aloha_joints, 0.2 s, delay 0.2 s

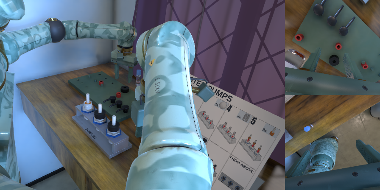R joints 125 53 -82 116 -117 134 -163, 441 -233 283, 0 0 -100, 0 -100 0, 110. L joints 106 53 -89 77 127 -112 -75, 598 380 131, -1 0 -100, -70 72 0, 54. Torso joints 199. Base. Camera 259 -546 614, 37 78 -50, 92 -39 8
[1.851, 0.921, -1.558, 1.342, 2.224, -1.960, -1.305, 0.49, 2.190, 0.931, -1.438, 2.025, -2.048, 2.338, -2.845, 1.00, 0.199, 0.000, 0.000, 0.000]

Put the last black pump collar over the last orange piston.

[1.878, 0.869, -1.660, 1.095, 2.214, -1.856, -0.939, 0.49, 2.193, 0.930, -1.437, 2.024, -2.048, 2.340, -2.846, 1.00, 0.198, 0.000, 0.000, 0.000]
